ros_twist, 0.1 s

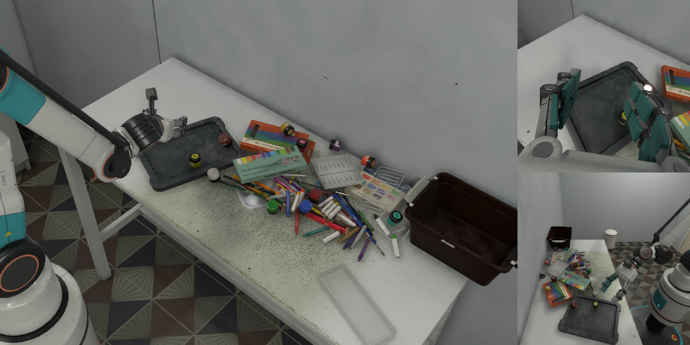R 579 118 174, 69 47 -55, 48 -87 -13, 72. Camera -167 -819 1166, 54 45 -71, 65 -76 2

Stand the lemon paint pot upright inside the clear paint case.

twist: {linear: {x: 0.034, y: -0.069, z: -0.101}, angular: {x: -0.39, y: 0.25, z: -0.50}}
gripper: {position: 0.058}
